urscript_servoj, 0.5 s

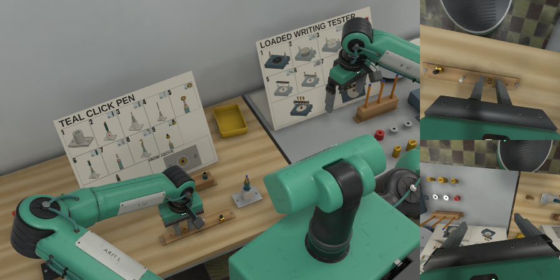R joints 116 87 -89 123 -74 112 -141, 389 -451 1070, 0 0 -100, 0 100 0, 110. L joints 107 24 -121 118 -87 62 -106, 463 71 840, 1 1 -100, 25 97 1, 28. Torso joints 561. Camera -212 424 2035, 55 -38 -74, -61 -79 -5
servoj([2.0187, 1.5196, -1.5490, 2.1393, -1.2865, 1.9480, -2.4668]) # right
rq_move(0) # right
servoj([1.8716, 0.4222, -2.1080, 2.0544, -1.5123, 1.0905, -1.8499]) # left
rq_move(190) # left
set_torso([0.561])

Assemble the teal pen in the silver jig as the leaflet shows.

servoj([1.8722, 0.4219, -2.1074, 2.0552, -1.5143, 1.0894, -1.8476]) # left
rq_move(255) # left
